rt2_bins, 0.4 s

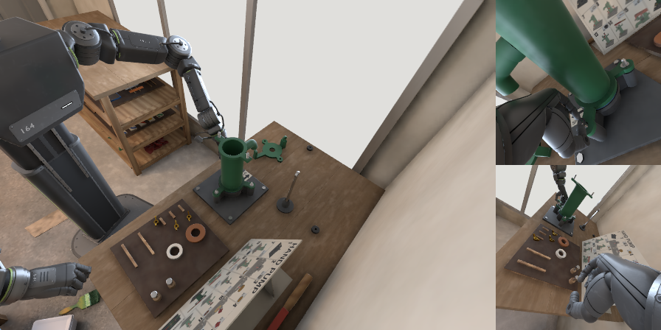R 442 -281 205, 0 0 -100, 64 77 0, 10, tips 14 23 91, 14 55 92, 6 37 62, -8 34 56, -18 33 50. L 529 303 82, 0 -3 -100, -99 12 0, 4, tips 14 -26 90, 15 -49 91, 5 -38 54, -8 -35 48, -18 -35 44. Base. Camera 828 -253 839, -22 60 -77, 90 43 7

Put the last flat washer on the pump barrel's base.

0 128 128 128 128 128 128 223 128 128 128 128 128 128 128 128 128 128 128 128 128 128 128 128 128 128 128 128 128 236 127 132 129 127 124 129 128 128 128 128 128 128 128 128 128 128 128 128
